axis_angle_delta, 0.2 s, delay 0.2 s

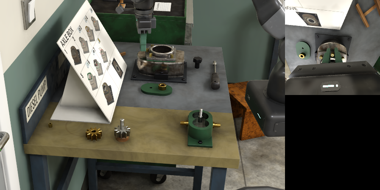R 542 -258 950, 0 1 -100, 2 -100 -1, 13. Base. Camera 663 1307 1608, -7 -87 -48, -100 7 2

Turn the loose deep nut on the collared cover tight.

position: -1.3 0.2 -0.1; rotation: -0.97 -0.03 0.24 0.3
base: 0.0 0.0 0.0
